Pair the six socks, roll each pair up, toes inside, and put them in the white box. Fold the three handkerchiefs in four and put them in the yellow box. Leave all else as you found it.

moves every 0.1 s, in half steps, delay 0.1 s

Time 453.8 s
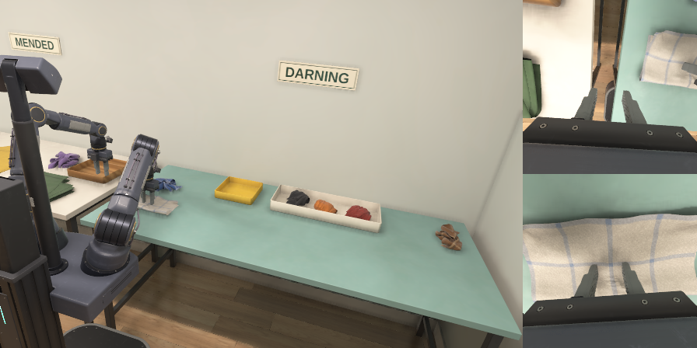C523 R370715622500600499595500469038e392617558 L312682629500600500596500471040e281594563

R501474498501496498500 L443488492499500502500
R500476500 L445488493
R494480501500498500500 L444488494
R485486505 L446486495
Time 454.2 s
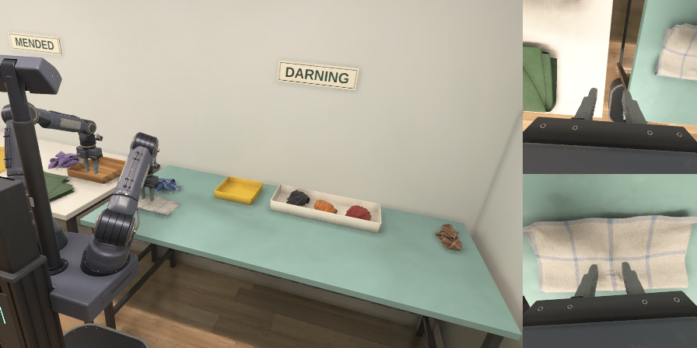C523 R370709622501600500596499471038e392614556 L300680628500600500596500471040e276593559

R471490512 L449486498
R457492518 L454486497
R448492521 L459486497
R448494521 L463488498
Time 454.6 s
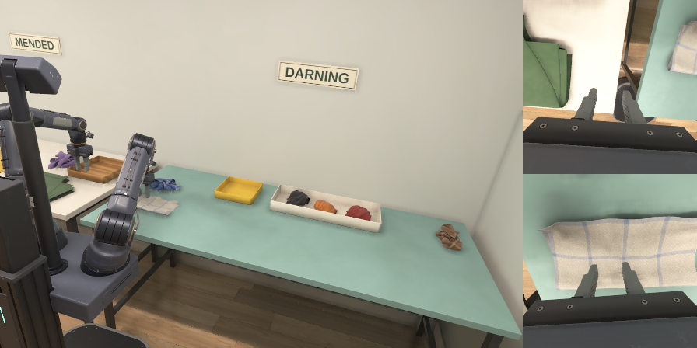C523 R363708625500600500596500472038e389616558 L289677627500600500596500471040e272592556

R450496522 L468490498
R450498522 L471492497
R448500521 L476494496
R448506521 L480496494
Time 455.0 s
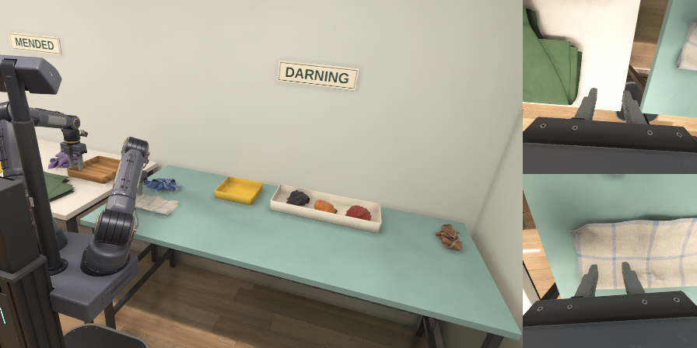C523 R352707630500600500596500472038e381621561 L283676627500600500596500471040e270591554

R452518519 L484498495
R460524514 L486498496
R476518508
hold
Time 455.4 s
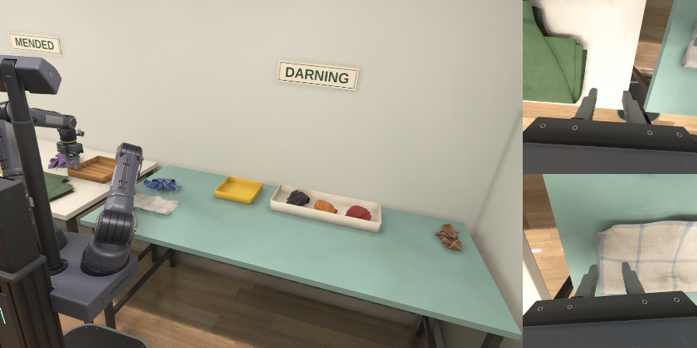C523 R343711634500600500596500472038e373629565 L279675627500600500596500471040e268591553

R501498498 L502498497
hold
R501500498
R501510498
R503520499502500501500
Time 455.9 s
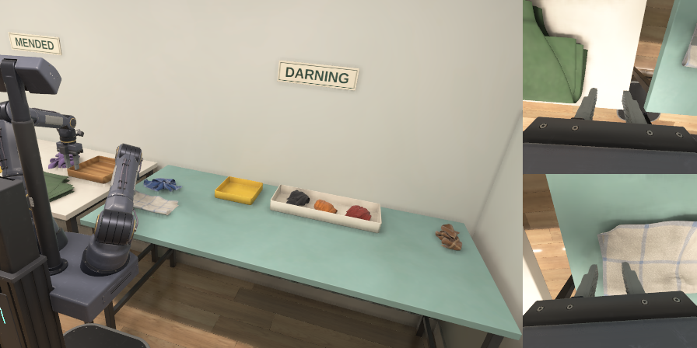C523 R342711634500600500596500472038e372630565 L279675627500600500596500471040e268591553

R503526499
R503524499
R501514498
hold
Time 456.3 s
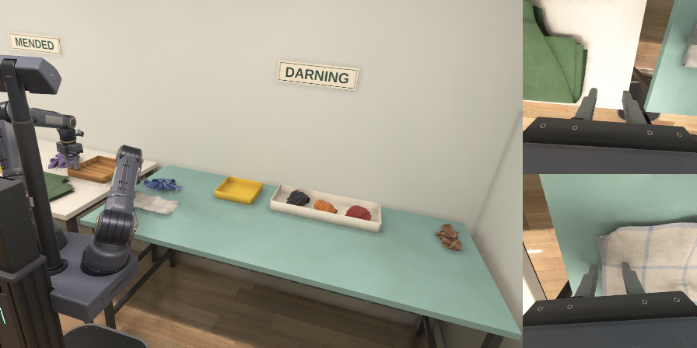C523 R342716634500600500596500472038e372632566 L279675627500600500596500471040e268591553

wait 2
R501500498
R501502498
R501504498
R501504498
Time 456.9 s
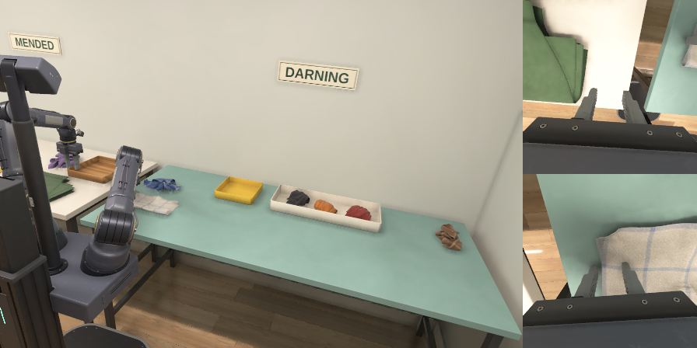C523 R342717635500600500596500472038e372633566 L279675627500600500596500471040e268591553

R502506497
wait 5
R502504497500500500497
hold
R505504496
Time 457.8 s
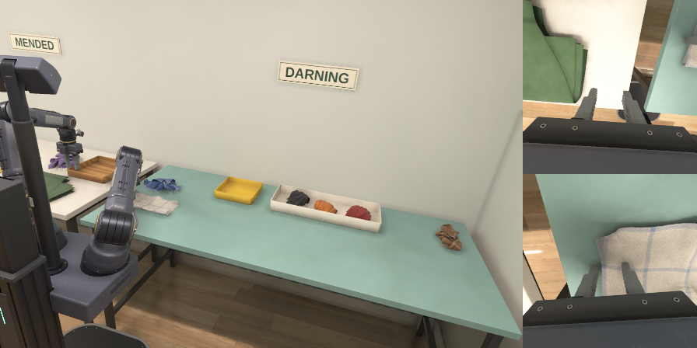C523 R342718635500600500596500471038e372633566 L279675627500600500596500471040e268591553

R508504495502500501496
R508504495501500503497
hold
R505506496500500500497
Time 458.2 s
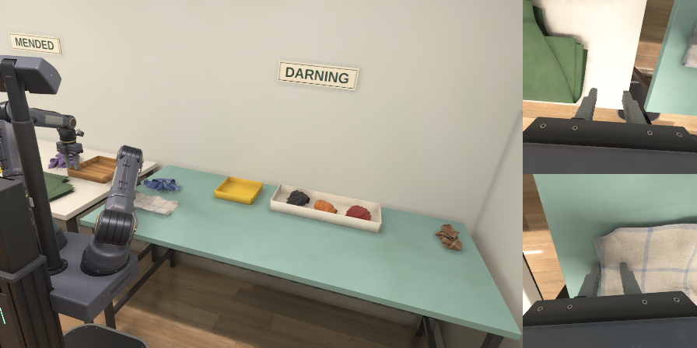C523 R343718634499600501596501471032e373632566 L279675627500600500596500471040e268591553

R506506494
R506506494500500500497
R508504495
R508504495499500502497
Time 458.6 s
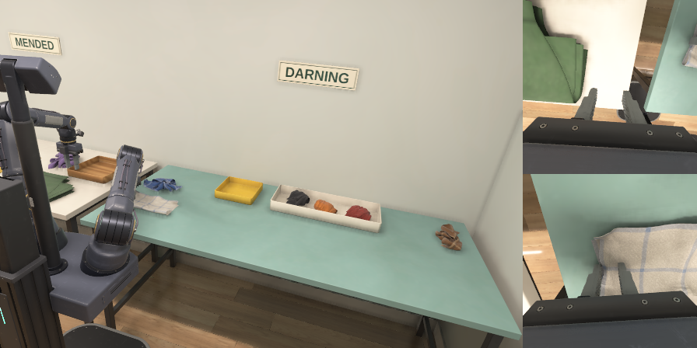C523 R344718634500600501596500471026e373632566 L279675627500600500596500471040e268591553

hold
R505506496500500500497
R508506495
R508504495500500500497
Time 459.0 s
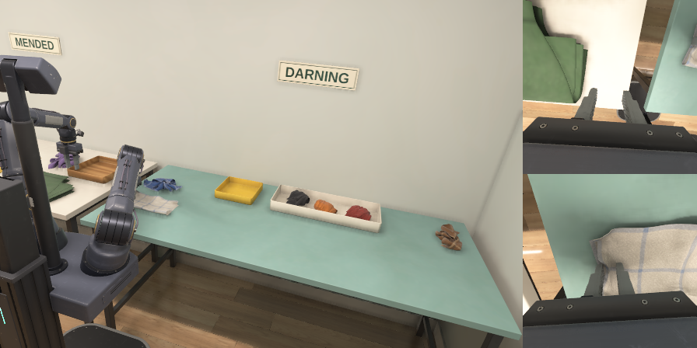C523 R345718634500600501596500471019e374631566 L279675627500600500596500471040e268591553

R508504495
R506504494500500500497
R506506494
R506506494500500500497
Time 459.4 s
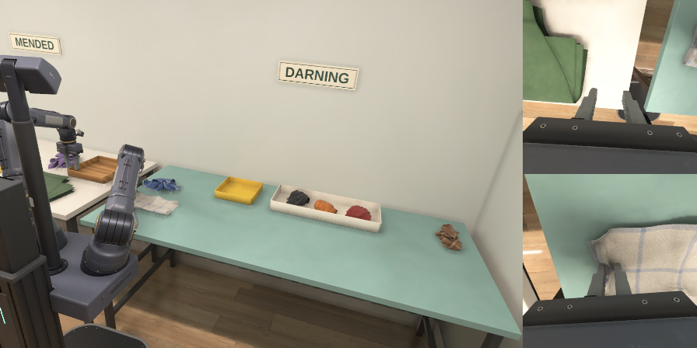C523 R345718634500600501596500471013e374631566 L279675627500600500596500471040e268591553

R508504495
R508506495500500500497
hold
hold
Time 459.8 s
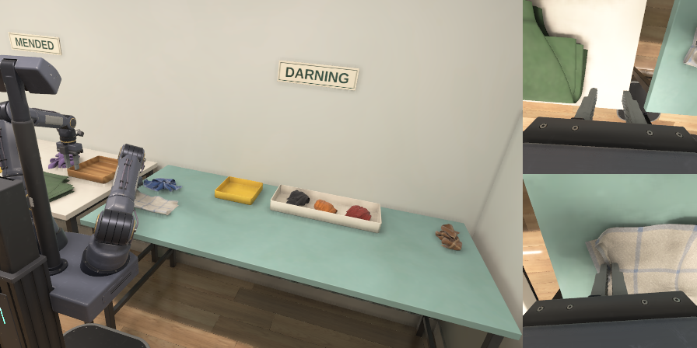C523 R346718634500600501596500471006e375630566 L279675627500600500596500471040e268591553

R505504496
hold
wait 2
R503504495500500500497
hold
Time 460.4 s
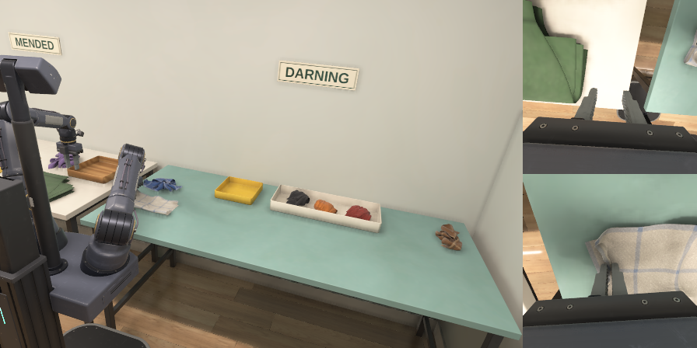C523 R347718634500600501596500471006e375630566 L279675627500600500596500471040e268591553

hold
R502502497
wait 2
R501502496500500500506
R502494497
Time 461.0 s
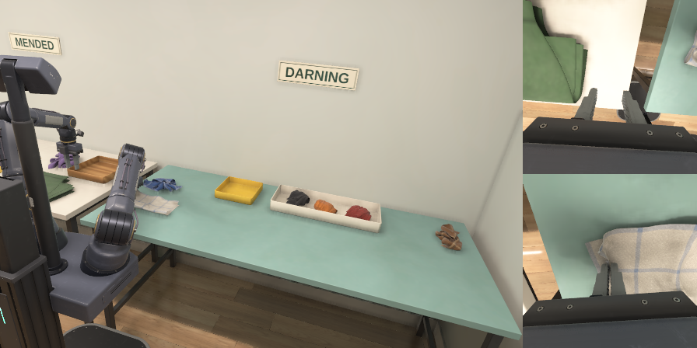C523 R347718633500600501596500471003e375630565 L279675627500600500596500471040e268591553

R503484495499500502500
R504474493
R507472493499500502500
R507472493499498504500
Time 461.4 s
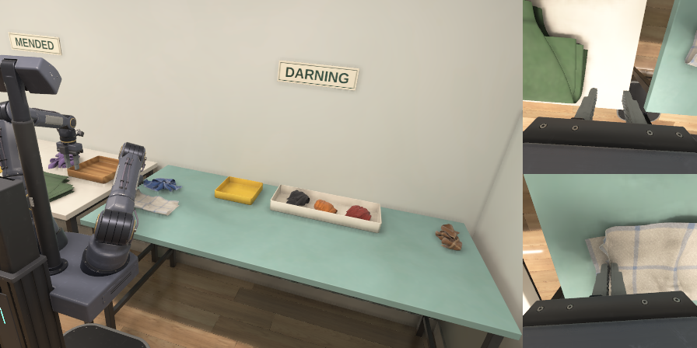C523 R347714633499600501596501471004e376628565 L279675627500600500596500471040e268591553

R509472494501500506500
R510472495501500506500
R513472494501500506500
R515474495501500506500
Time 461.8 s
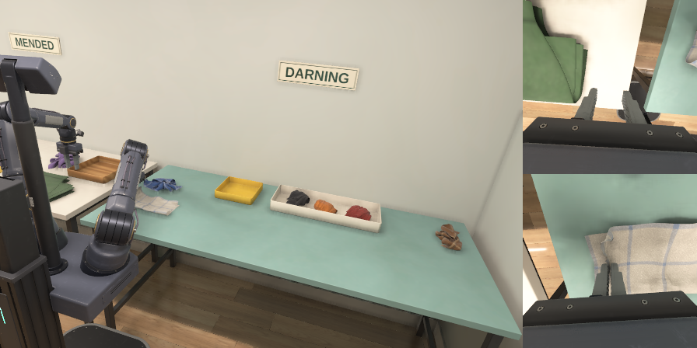C523 R349709632496600501596504472004e379624563 L279675627500600500596500471040e268591553

R516476494503500507500
R512482493501500506500
hold
R502496497
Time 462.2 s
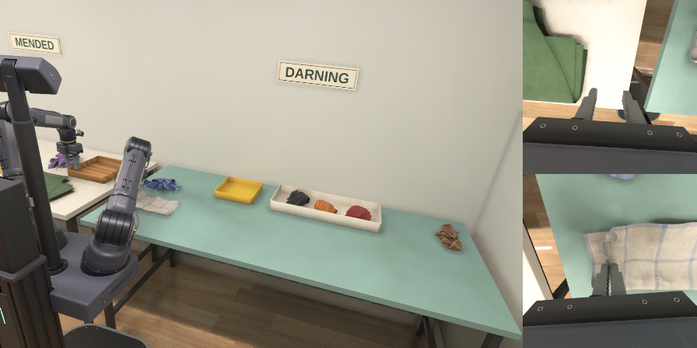C523 R352705631492600502595509472004e384621561 L279675627500600500596500471040e268591553

hold
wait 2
R503510499501500498500
R503520502501500496500
R503526502500500493500
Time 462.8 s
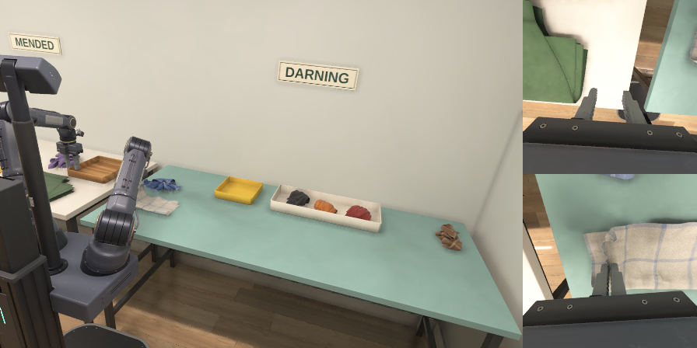C523 R352705631492600502596508472004e383621561 L279675627500600500596500471040e268591553

R502526501500500493500
R500524500499500494500
R500524500499500494500
R500524500500500493500
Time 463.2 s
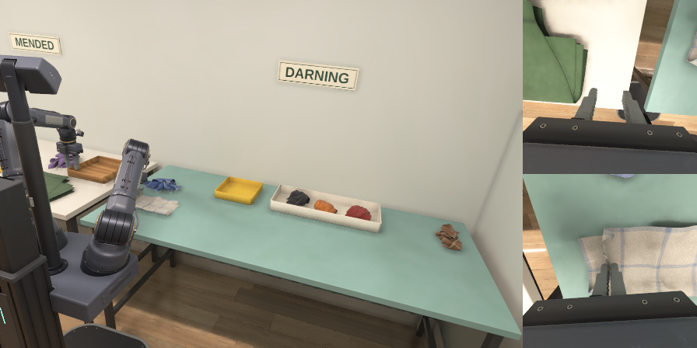C523 R352711632497600501596503472004e381624563 L279675627500600500596500471040e268591553

R500524500499500494500
R501514498498500496500
R501506498
hold
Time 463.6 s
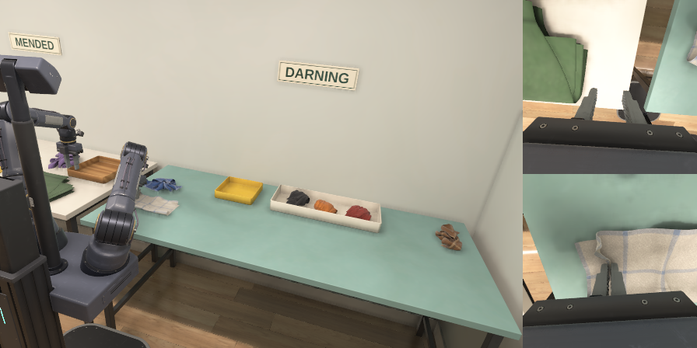C523 R352716633501600500596499472004e378628565 L279675627500600500596500471040e268591553

hold
R493498500500500500533
R484498502
R479498503
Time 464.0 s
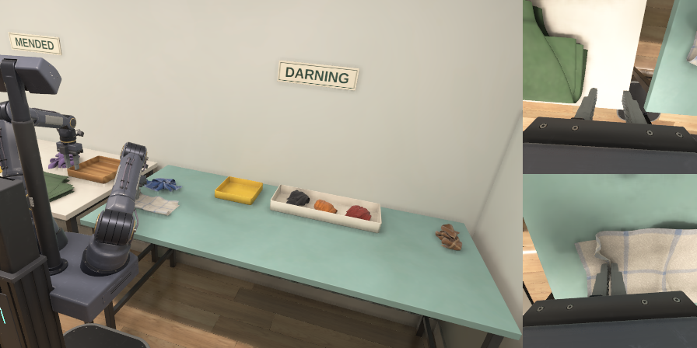C523 R351716633501600500596499471004e377628565 L279675627500600500596500471040e268591553

R482498502
R488498500
hold
hold
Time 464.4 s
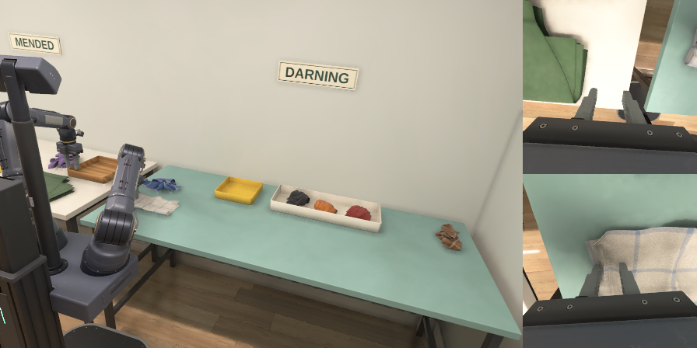C523 R347716634501600499596499472036e375630565 L279675627500600500596500471040e268591553

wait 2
R504504498502502501500
R504508498
R504506498
hold
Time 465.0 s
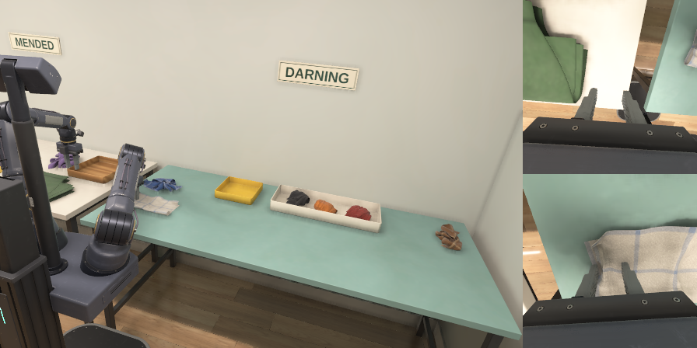C523 R348717634501600500596499471037e375630565 L279675627500600500596500471040e268591553

R501498498501500498500
hold
R502498497500500500500
R502500497
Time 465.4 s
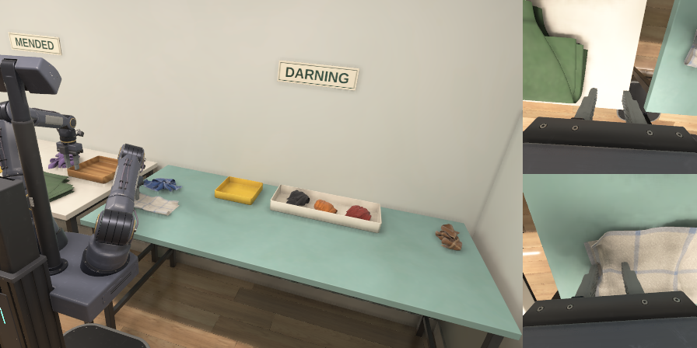C523 R348717634501600500596499471037e375630565 L279675627500600500596500471040e268591553

R501502498
R501504498
R501504498
R502506497
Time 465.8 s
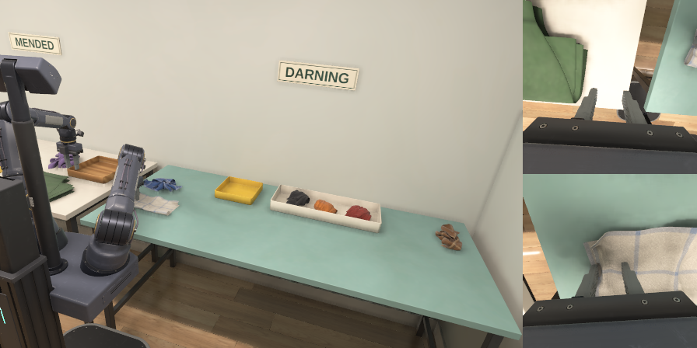C523 R348718634501600500596499471037e375630566 L279675627500600500596500471040e268591553

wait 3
R502506497500500500497
R504506498500500500508
R505506496
R506504494
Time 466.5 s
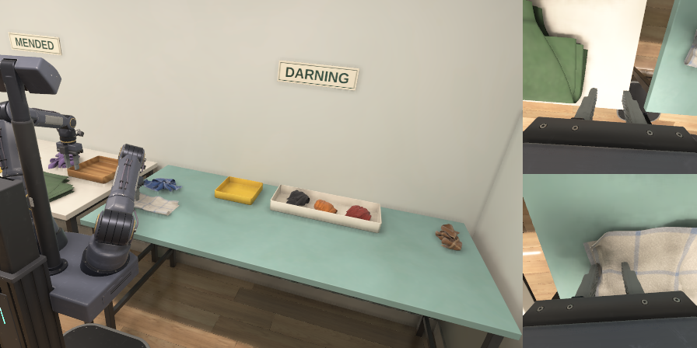C523 R348718634501600500596499471037e375630566 L279675627500600500596500471040e268591553

R506504494500500500497
R508506495
hold
R508504495
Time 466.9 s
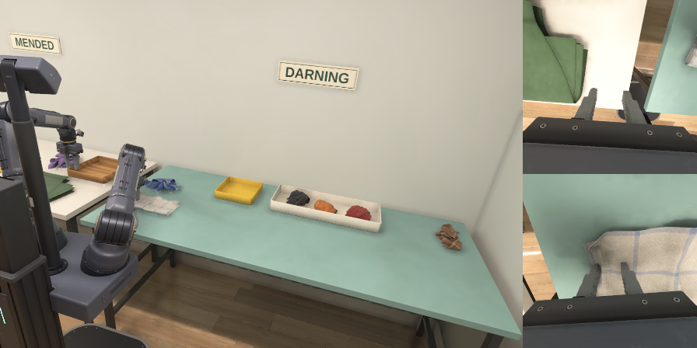C523 R348718634501600501596500471034e376630566 L279675627500600500596500471040e268591553

R508504495498500499497
R506506494
R506504494500500500497
hold
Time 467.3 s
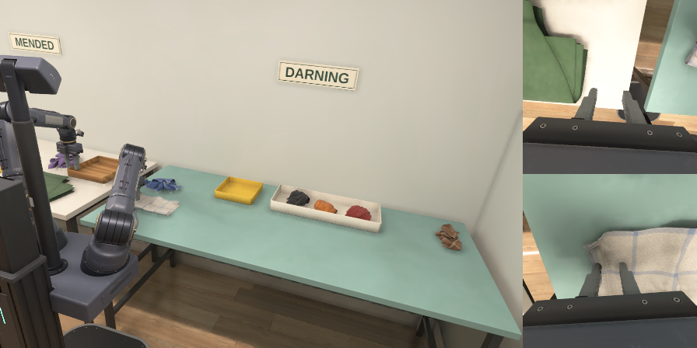C523 R349718633501600500596499471030e376630566 L279675627500600500596500471040e268591553

R508506495501500498497
R508504495
R508504495498500499497
R506504494
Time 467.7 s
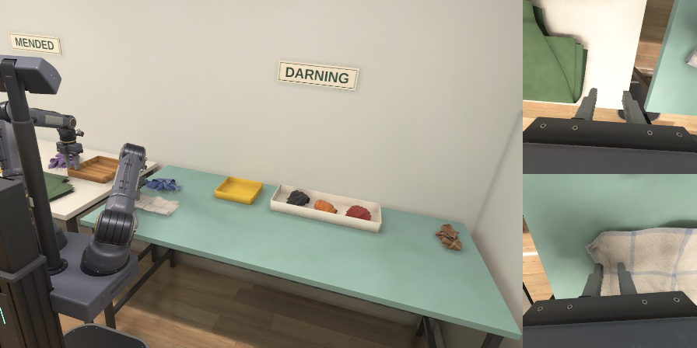C523 R350718633501600501596499471024e377629565 L279675627500600500596500471040e268591553

R506506494500500500497
hold
R508504495500500500497
R508506495
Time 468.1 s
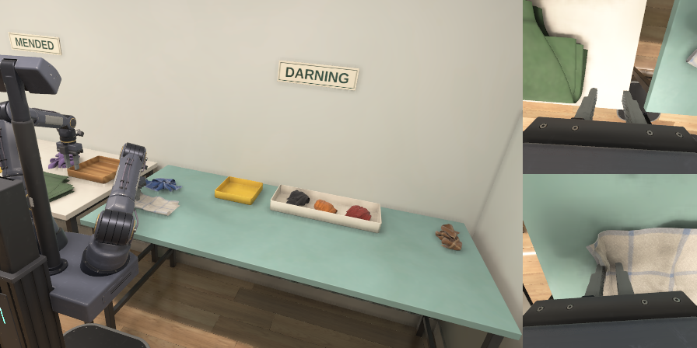C523 R351718633501600501596499471018e377629565 L279675627500600500596500471040e268591553

R508506495500500500497
R506506494
R506504494498500499497
hold
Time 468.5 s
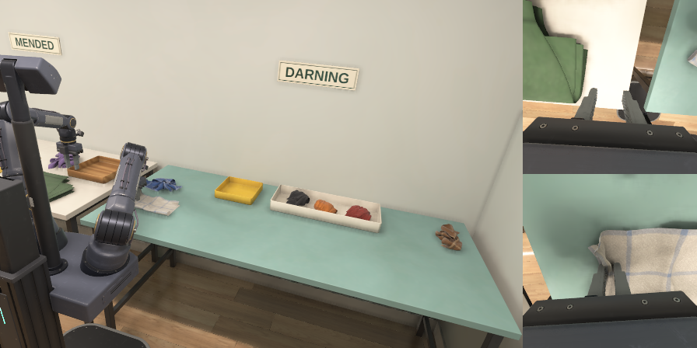C523 R351718633501600501596499471012e378628565 L279675627500600500596500471040e268591553

R505506496500500500497
hold
hold
hold
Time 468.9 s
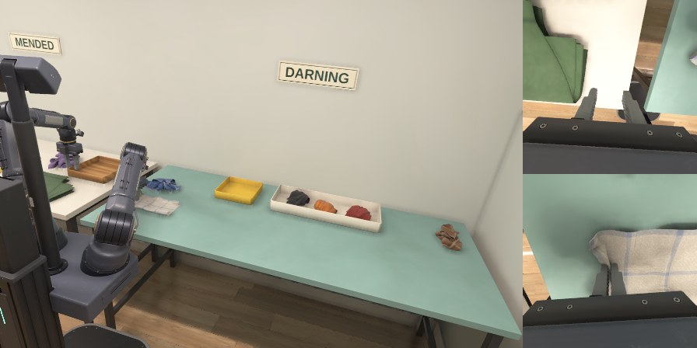C523 R352718632501600501596499471004e378628565 L279675627500600500596500471040e268591553

R502504497498502499497
hold
R502502497500500500500
hold
